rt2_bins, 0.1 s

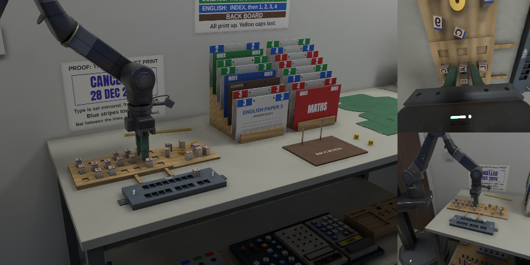R 566 -220 886, 0 0 -100, -40 -92 0, 31. Base. Camera -112 -1001 1343, 72 60 -36, 64 -77 0

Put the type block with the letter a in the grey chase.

0 128 128 128 128 128 128 255 128 128 128
